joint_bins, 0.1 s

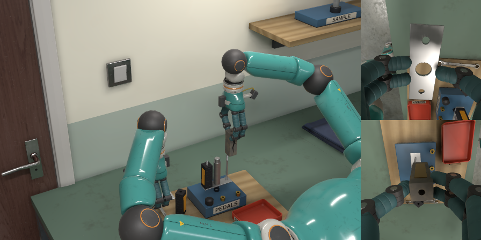R joints 145 48 -75 83 121 -107 -94, 459 -34 1137, -1 1 -100, -97 23 1, 22, tips 0 -19 145, 12 20 146, -12 20 146. L joints 154 95 -98 111 -59 104 33, 408 307 1082, 0 1 -100, 97 -26 -1, 27, tips 0 26 130, 12 -19 132, -12 -19 131. Torso joints 385. Base. Camera -500 986 1962, 67 -57 -49, -65 -76 -1

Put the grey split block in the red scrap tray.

131 132 131 146 135 133 143 15 128 128 128 128 128 128 128 128 128 128 128 128 128 128 128 128 26 128 128 128 128 128 128 128 128 128 128 128 128 128
